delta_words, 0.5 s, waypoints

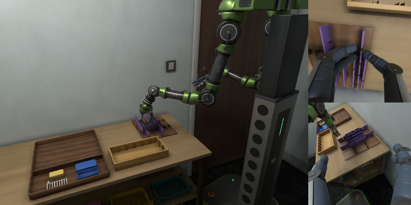R 305 512 1547, -87 48 -13, -4 19 98, 126, tips 0 -75 146, 12 74 147, -12 74 147. L -61 701 1303, 5 100 2, -93 5 -37, 12, tips 0 15 146, 12 -14 146, -12 -14 146. Base. Camera 1592, -1 39 92, 100 2 0

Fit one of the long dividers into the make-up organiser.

R right 0 L left 1 down 56 near 9 tipaway 0 open 1t500500500i500500500m500500500 B500500500
